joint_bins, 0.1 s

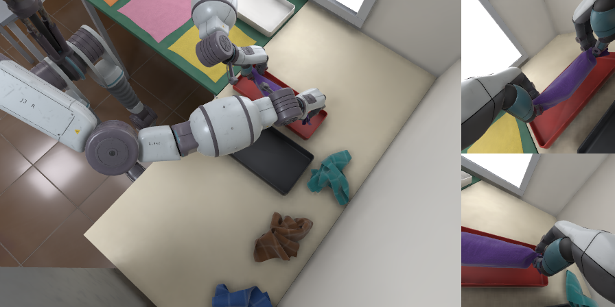R joints 62 -6 -74 58 60 -44 -13, 665 380 82, 3 11 -99, 35 93 11, 0, tips 24 52 151, 30 72 154, 6 70 153. L joints 14 55 -39 125 6 -110 113, 440 393 79, 4 10 -99, -34 -93 -11, 0, tips 22 -50 152, 29 -70 154, 6 -69 153. Torso joints 569. Base. Camera 784 -165 1047, -21 27 -94, 78 63 0

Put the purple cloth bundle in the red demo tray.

130 126 125 124 136 131 122 0 128 128 128 128 128 128 128 128 128 127 128 129 127 129 128 130 0 128 128 128 128 128 128 128 128 128 128 128 128 128
